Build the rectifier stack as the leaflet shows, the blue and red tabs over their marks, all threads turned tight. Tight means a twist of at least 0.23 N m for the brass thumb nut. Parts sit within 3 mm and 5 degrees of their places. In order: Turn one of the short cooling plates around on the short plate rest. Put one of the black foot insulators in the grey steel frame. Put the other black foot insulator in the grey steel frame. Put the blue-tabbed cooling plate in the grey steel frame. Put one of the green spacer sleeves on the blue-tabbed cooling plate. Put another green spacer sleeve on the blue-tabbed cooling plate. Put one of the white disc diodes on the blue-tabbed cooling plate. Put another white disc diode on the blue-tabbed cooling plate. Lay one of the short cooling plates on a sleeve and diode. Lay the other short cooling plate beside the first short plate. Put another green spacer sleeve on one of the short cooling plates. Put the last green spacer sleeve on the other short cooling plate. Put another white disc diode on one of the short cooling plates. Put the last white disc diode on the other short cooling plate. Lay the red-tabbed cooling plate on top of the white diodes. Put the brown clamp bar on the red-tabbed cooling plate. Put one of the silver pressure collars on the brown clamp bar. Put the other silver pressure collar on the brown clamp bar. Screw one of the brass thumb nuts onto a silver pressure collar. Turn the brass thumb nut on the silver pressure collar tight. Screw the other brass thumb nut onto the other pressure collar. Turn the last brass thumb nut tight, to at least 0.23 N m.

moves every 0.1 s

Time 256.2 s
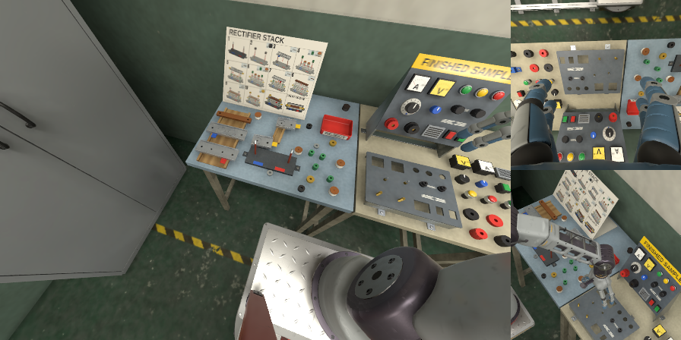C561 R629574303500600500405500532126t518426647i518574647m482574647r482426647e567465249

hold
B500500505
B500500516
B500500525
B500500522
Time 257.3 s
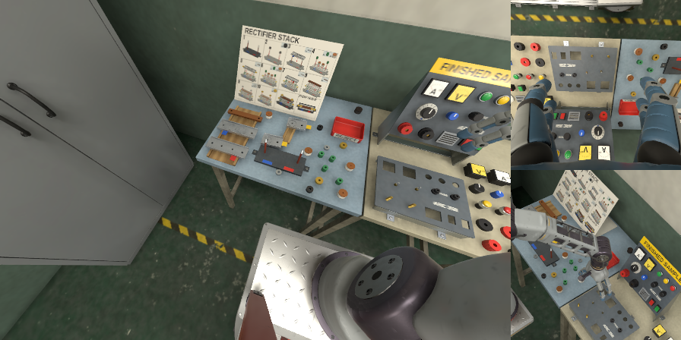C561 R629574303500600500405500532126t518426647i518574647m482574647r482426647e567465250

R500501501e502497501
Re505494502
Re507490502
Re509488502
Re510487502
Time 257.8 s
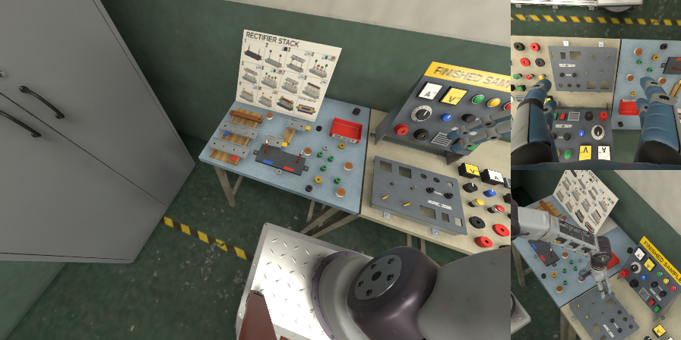C561 R630580307499600500405500532126t518426647i518574647m482574647r482426647e571467254

Re510487502
Re510488502
Re508490501
R500500500e506492501
R500499500e504494500
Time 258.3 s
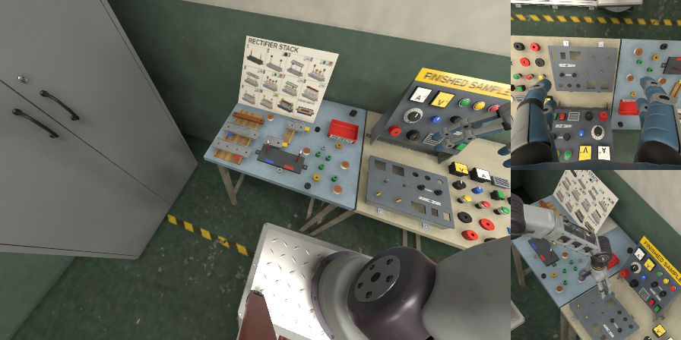C561 R632589313499600500405500532126t518426647i518574647m482574647r482426647e578470261

R500499499
hold
hold
hold
hold
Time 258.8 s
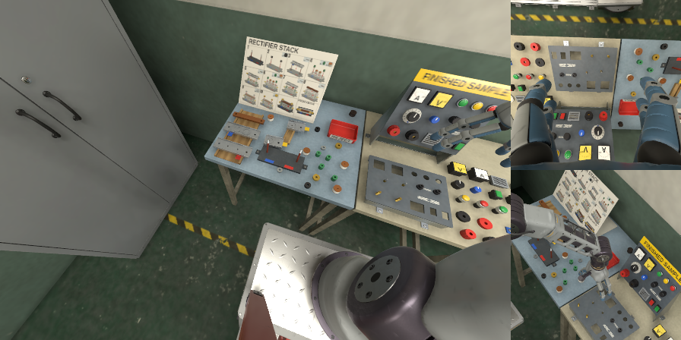C561 R632590314500600500405500532126t518426647i518574647m482574647r482426647e578470262

R486499509t500501500
R472497518t500504500i500496500m500496500r500504500
R462496525t500507500i500493500m500493500r500507500
R459496528500501500500t500510500i500490500m500490500r500510500
R456496530t500510500i500489500m500489500r500511500
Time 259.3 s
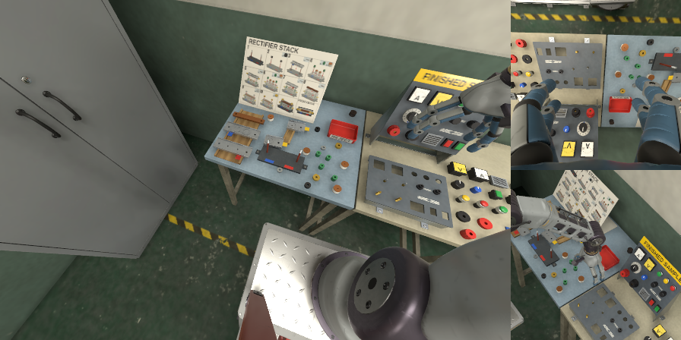C561 R616588325500600500406500533114t518435647i518565647m482565647r482435647e572468264

R456496529t500509500i500489500m500489500r500511500
R457496528501501500500t500506500i500489500m500489500r500511500
R457496529t500505500i500489500m500489500r500511500
R457495529t500505500i500489500m500489500r500511500
R457496529500501501500t500507500i500491500m500491500r500509500
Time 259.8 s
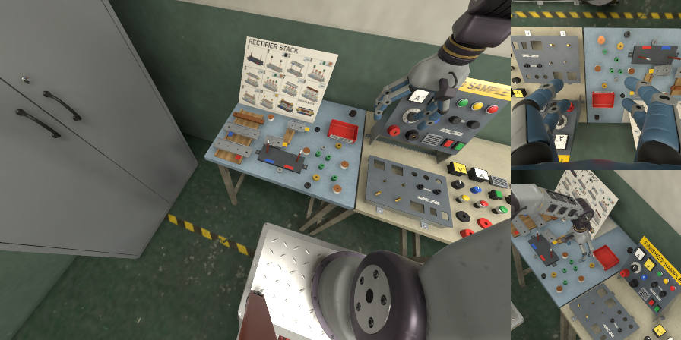C561 R593586340501600500406501534087t518445647i518549647m482549647r482451647e564468268

R457496528t500508500i500496500m500496500r500504500
R457496529t500508500i500497500m500497500r500503500
R456496529t500499500i500495500m500495500r500505500
R456496529501501501500t500509499i500479497m500479497r500521497
R457496529t500499500i500499500m500499500r500501500
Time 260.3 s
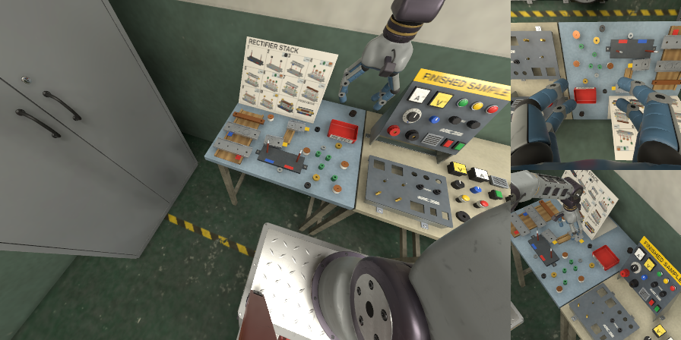C561 R570584355500600500407500535065t518455647i518535646m482535646r482465646e558470275

R457496528500501501500t500504500i500504500m500504500r500496500
R458497528t500503500i500508501m500508501r500492501
R460497526t500501500i500505500m500505500r500495500
R466497522
R474497517
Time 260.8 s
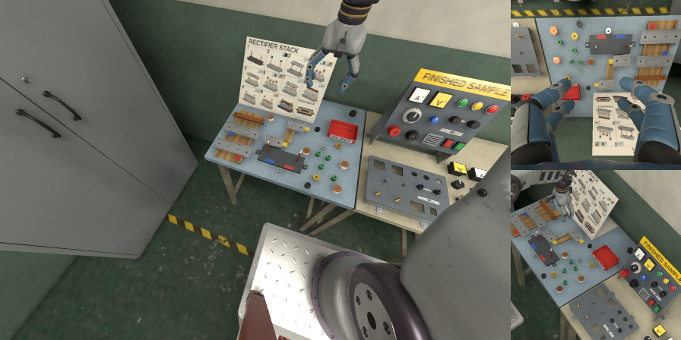C561 R550582368500600500407500536071t518456647i518543647m482543647r482457647e551474284

R486498510
R495500504i500501500m500501500r500499500
hold
hold
R492514502501507500500t500503500i500496500m500496500r500504500
R484530505501515500500i500495500m500495500r500505500
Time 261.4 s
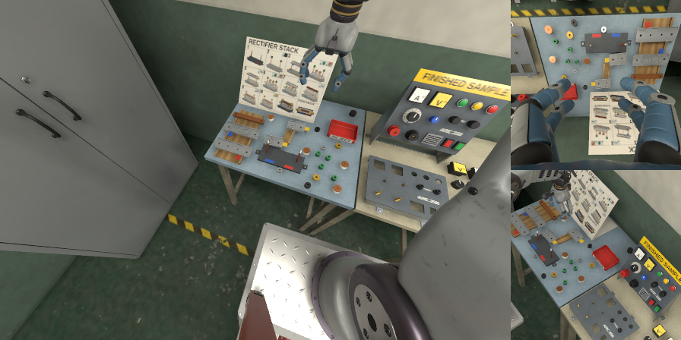C561 R546584370500600500408500539072t518456647i518544647m482544647r482456647e549476287

R478542508500522500500t500513499i500482498m500482498r500518498
R477545508500526500500t500501500i500499500m500499500r500501500
R474546508500530500500t500500499i500502500m500502500r500498500
R475546508500533500500t500496500
R475547509501535501500
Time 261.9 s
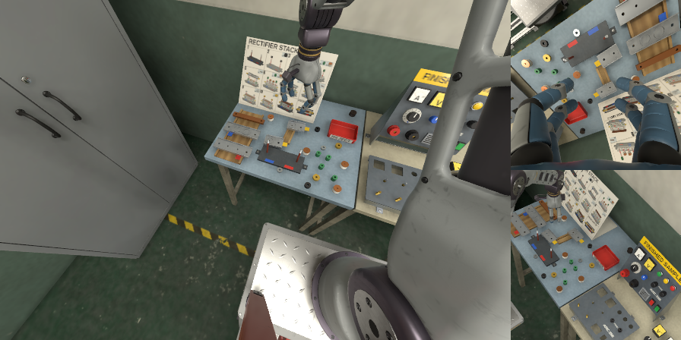C561 R534607374501600500438501578063t518460646i518539647m482539647r482461647e542485301

R475547509501536501500
R475546508501535500500
R475547508500535500500
R478548507500533501500
R483550506501531501500
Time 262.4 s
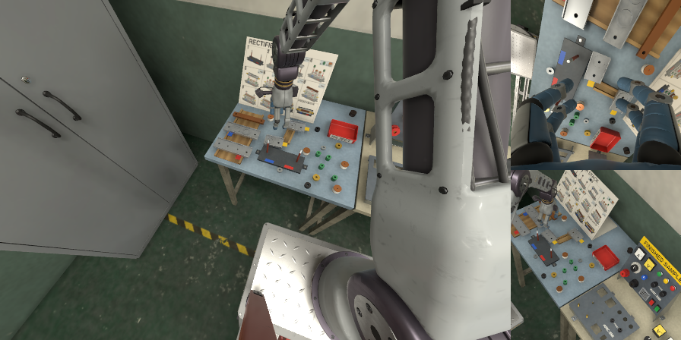C561 R521632379500600499497501600064t518460646i518540646m482540646r482460646e534501315

R489548504501526500500
R493545503501521500500
R497537501501513500500
R499528500500506500500
R500515500500502501500
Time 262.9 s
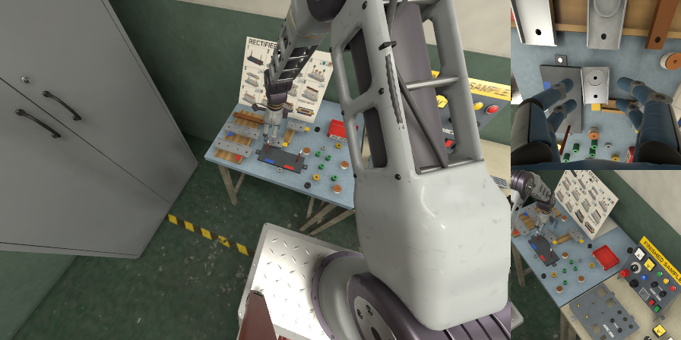C561 R517653380501600499529500596064t518460646i518540646m482540646r482460646e530515325

hold
hold
hold
R500511499
R501522498
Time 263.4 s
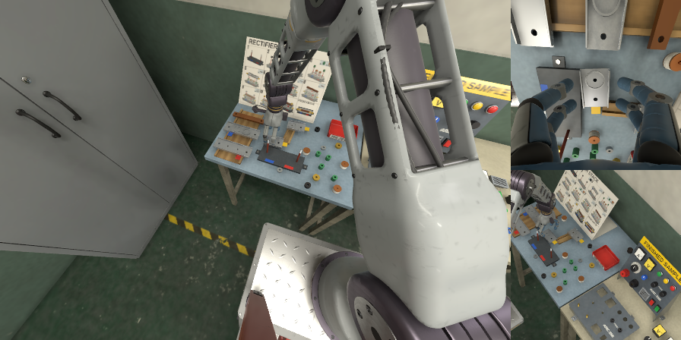C561 R517656380500600500529500596064t518460646i518540646m482540646r482460646e530517326

R501524499
R500516499
R500508500
hold
R500500500
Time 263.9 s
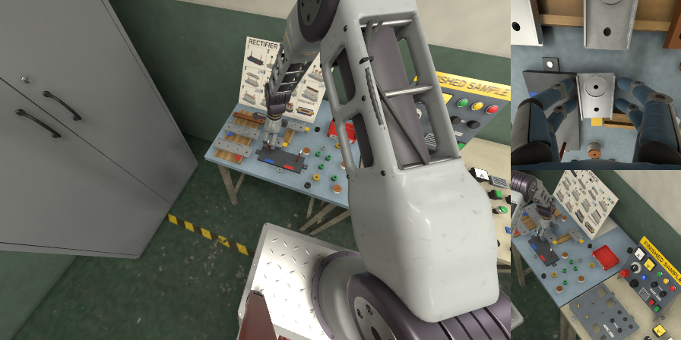C561 R518664379500600500529500596064t518460646i518540646m482540646r482460646e530522329

hold
Rt500502500i500498500m500498500r500502500
Rt500505500i500495500m500495500r500505500
Rt500509500i500491500m500491500r500509500
Rt500501500i500498500m500498500r500502500
Rt500506499i500491499m500491499r500509499
Rt500512497i500482496m500482496r500518496
Rt500520495i500472492m500472492r500528492
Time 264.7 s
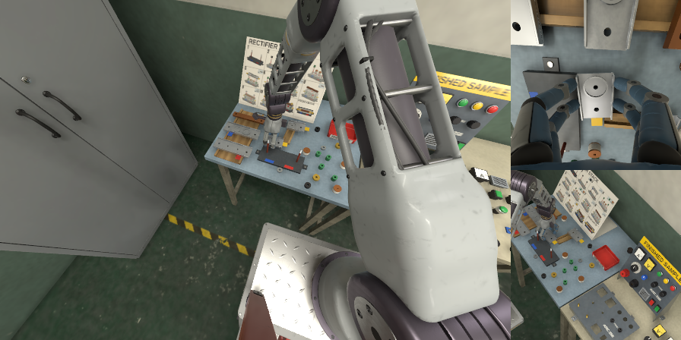C561 R518664379500600500529500596051t518466646i518533646m482534646r482467646e530522329

hold
R500498500
R500488500
R502476501
R506464501
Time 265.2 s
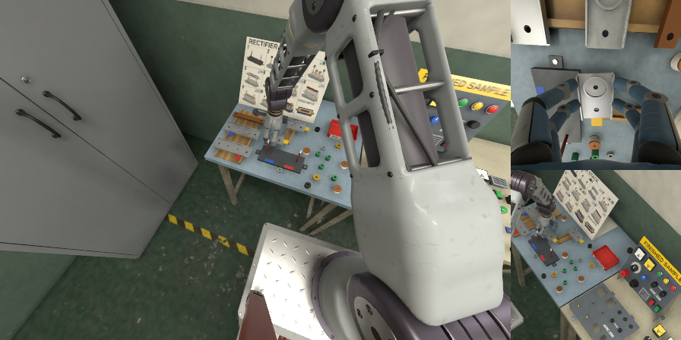C561 R518657380500600500529500596050t518467646i518533646m482533646r482467646e530518327

R511459502500495499500
R514468503500477499500
R516484503500459500500
R516497503500450500500
R514502502500448499500
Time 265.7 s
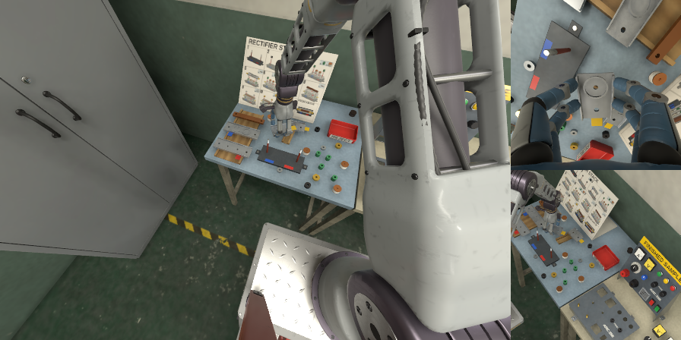C561 R526646381500600501471499596050t518467646i518533646m482533646r482467646e535510322

R513506502499448499500
R512507502499448500500
R511507502500448500500
R511507502500448500500
R511507502500448499500
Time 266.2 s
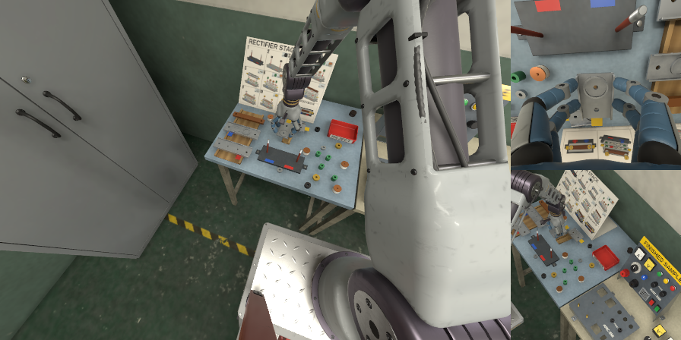C561 R532650382500600500405500532050t518467646i518533646m482533646r482467646e539512325

R510508502500448500500
R509508501500448500500
R510510502500448500500
R510510502500447500500
R510512502500448500500
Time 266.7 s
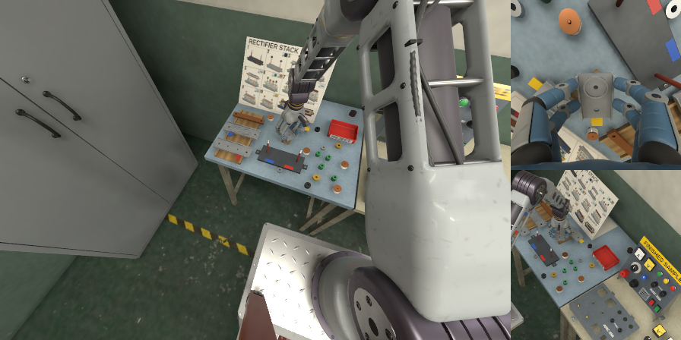C561 R537655383499600500419499441050t518467646i518533646m482533646r482467646e542516327

R508514501501452499500
R506514501501459499500
R503509501500475500500
R501504500500490500500
hold
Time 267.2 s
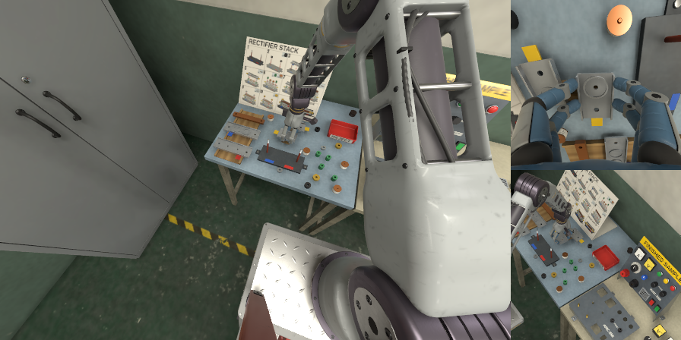C561 R539660383500600500457500410050t518467646i518533646m482533646r482467646e544520329

R500499500
hold
R501502500
R501505500500501500500
R501506500
R500505500
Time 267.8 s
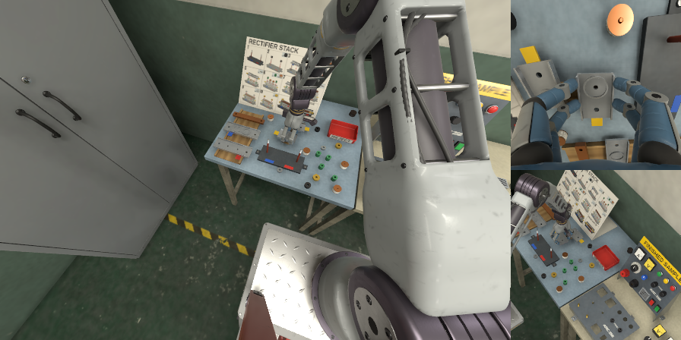C561 R539661383500600500456500410050t518467646i518533646m482533646r482467646e544521330

R500505500
R500505500
R500505500
R500504500
hold
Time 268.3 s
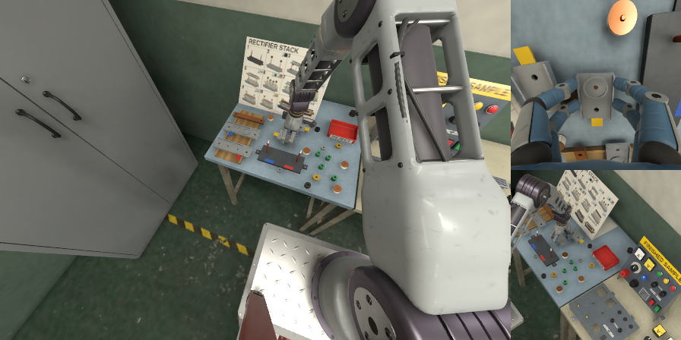C561 R540664383500600500456500410050t518467646i518533646m482533646r482467646e544523331

R500500500
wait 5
Rt500512497i500483496m500483496r500517496
Rt500503500i500496500m500496500r500504500
Rt500499500i500501500m500501500r500499500
hold
R500500500t500499500r500499500
R500500500500499500500i500501500m500501500
Rt500497500i500503500m500503500r500497500
R500498500t500495500i500506500m500505500r500495500
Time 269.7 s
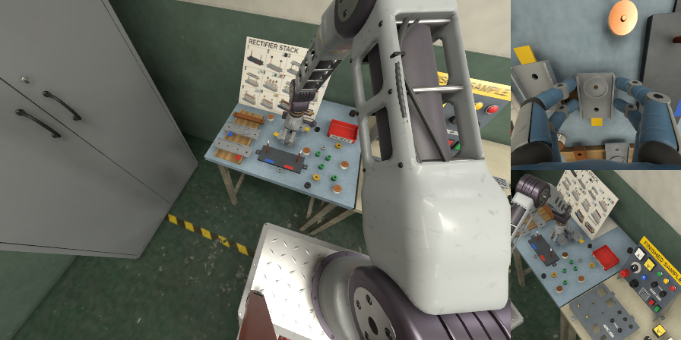C561 R540664383500600500457500410057t518463646i518536646m482537646r482464646e544522331

R500486500i500505500
R500471500500501500500i500503500
R500460500r500499500
R500456500
R500459500
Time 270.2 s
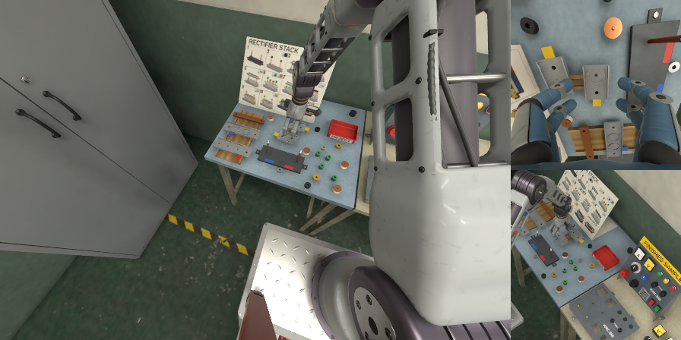C561 R539646384500600501456501410065t518460646i518540646m482540646r482460646e544512325

R500466500
R500481500
hold
R500500500
hold
R500500497t500502500i500498500m500498500r500502500
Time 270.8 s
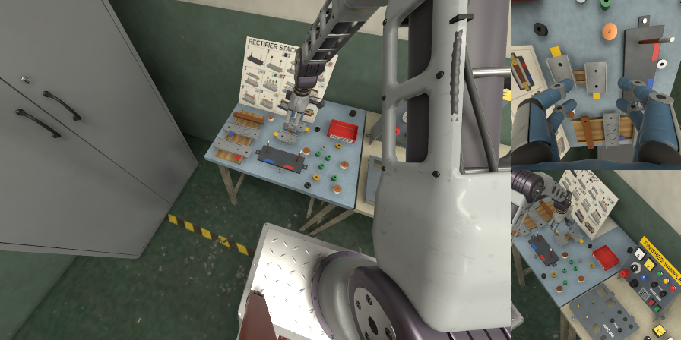C561 R539639383500600500456500410065t518460646i518540646m482540646r482460646e544506321

R503499483t500505500i500495500m500495500r500505500
R505496465500499500500t500509500i500491500m500491500r500509500
R508494452t500511500i500489500m500489500r500511500
R508494447500498500500t500511500i500488500m500488500r500511500
R509495444t500504499i500493499m500493499r500507499
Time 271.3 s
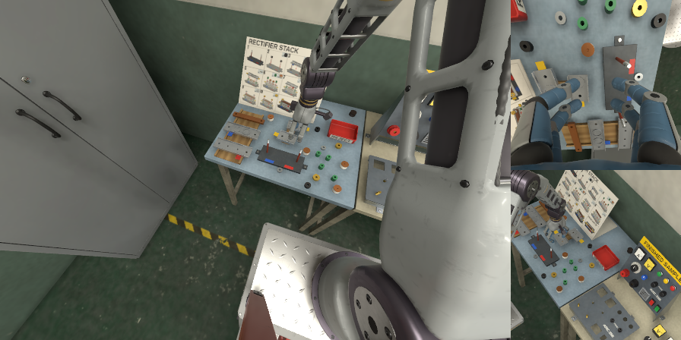C561 R542637365500600501458501409043t518471646i518529646m482529646r482471647e546496313

R509495443499498500500t500501500i500500501m500500501r500501500
R509496444499498500500t500502500i500499500m500499500r500501500
R509499445499498500500t500503500i500496500m500496500r500504500
R508510447t500510498i500484496m500485496r500515496
R507523452499498500500t500501500i500498500m500498500r500502500
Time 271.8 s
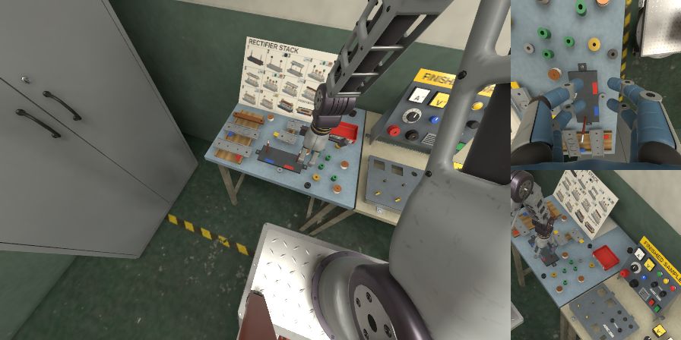C561 R547637336500600500461500408031t518476646i518523646m482523646r482477646e549486302

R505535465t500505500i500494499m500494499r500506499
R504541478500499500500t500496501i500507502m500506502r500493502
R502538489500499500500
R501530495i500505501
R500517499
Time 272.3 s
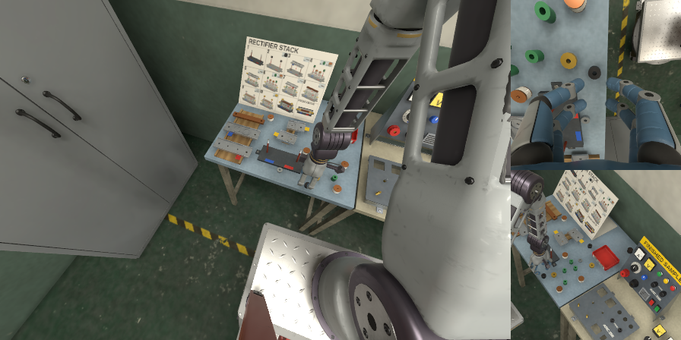C561 R549655324500600500463500407032t518476646i518524646m482523646r482476646e550499315

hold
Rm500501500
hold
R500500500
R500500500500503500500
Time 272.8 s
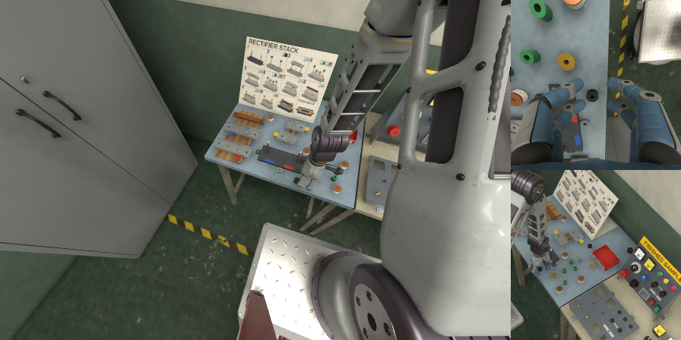C561 R549657324500600500463500407033t518475646i518524646m482524647r482475646e549500316

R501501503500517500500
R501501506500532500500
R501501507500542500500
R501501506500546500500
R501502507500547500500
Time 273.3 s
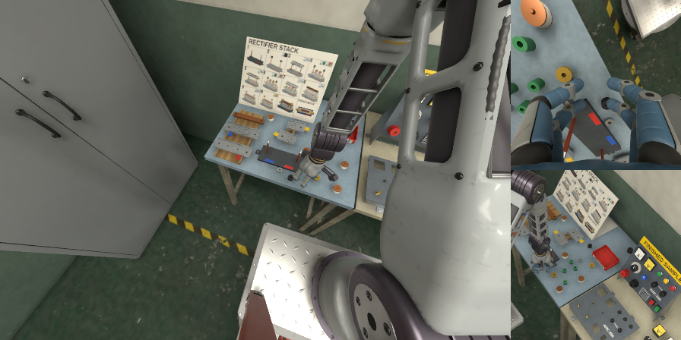C561 R549657327500600500418500442033t518475646i518524646m482525647r482475646e550501317

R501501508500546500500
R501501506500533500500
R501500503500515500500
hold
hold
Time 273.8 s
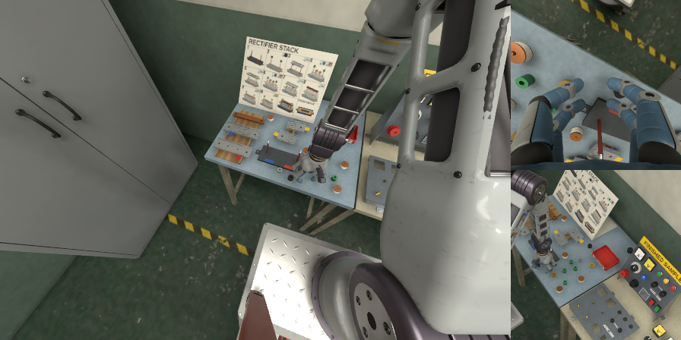C561 R550658329499600500401500486033t518475646i518524646m482525647r482475646e551501318

R488500499500511500500
R476500498500523500500
R471500497500529500500
R474500497500529500500
R478499498500523500500
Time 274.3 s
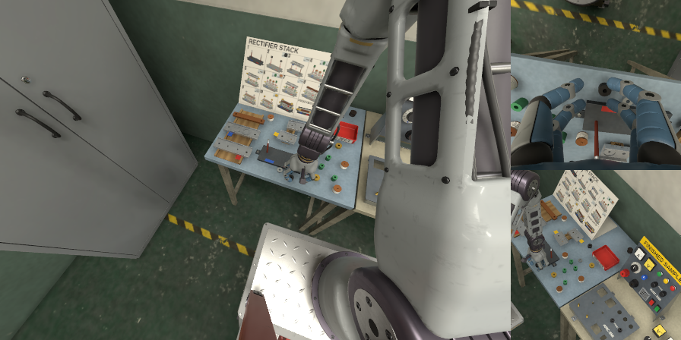C561 R540658328500600501403500524033t518475646i518524646m482525647r482475646e541501317

R484499499500515500500
R491499500500507500500
hold
hold
hold
R500500500
